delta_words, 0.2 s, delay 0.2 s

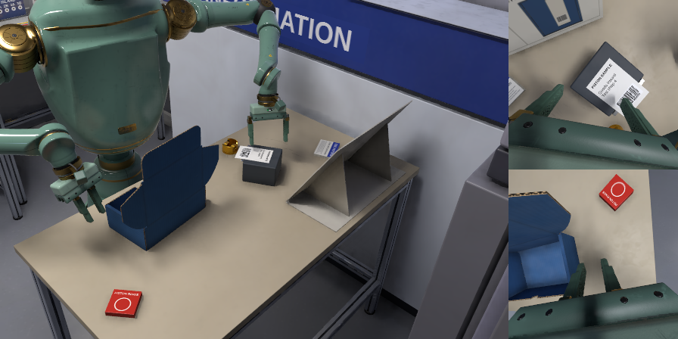R -379 821 936, 33 94 -12, -59 11 -80, 29. L 77 847 1356, 7 97 -24, -98 1 -22, 104. Base. Camera 961, 2 58 81, 100 -3 0

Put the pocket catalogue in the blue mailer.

R left 23 up 6 near 20 tipaway 2 cw 1 tipright 2 L right 105 down 7 away 57 tipaway 1 cw 15 B500500500
